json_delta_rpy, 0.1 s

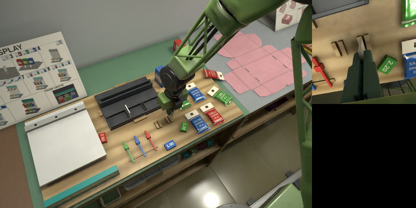R 654 76 69, 0 0 -100, -9 -100 0, 3. Base. Camera 324 420 806, 45 -36 -82, -57 -82 5

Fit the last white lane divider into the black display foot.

{"arm": {"position": {"x": 3.8, "y": 2.4, "z": 21.3}, "grip": 0.00}}
